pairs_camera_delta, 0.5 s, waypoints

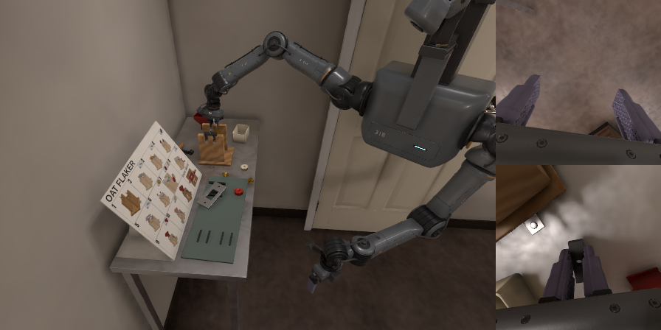R -179 -170 1376, -8 86 50, -89 -29 36, 17. L 274 436 1004, -5 77 63, 86 -29 41, 94. Base. Camera 1623, 0 -78 -63

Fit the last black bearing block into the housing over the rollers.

R: position x=+5 y=-72 z=-95 rotation rx=+0.0 ry=+24.1 rz=+19.6 grip=-10 | L: position x=+0 y=+0 z=+0 | base forward=+0 left=+0 turn_left=+0.0
